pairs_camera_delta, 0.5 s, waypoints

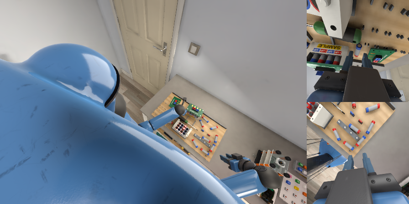R 444 342 632, -6 17 98, 98 -16 9, 30. L 242 69 896, 31 7 95, -78 -55 30, 30. Base. Camera 874, 0 -48 -88

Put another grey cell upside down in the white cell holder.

R: position x=+0 y=+0 z=+0 | L: position x=+0 y=+14 z=+24 rotation rx=-0.5 ry=+0.2 rz=+0.4 | base forward=+0 left=+0 turn_left=+0.0
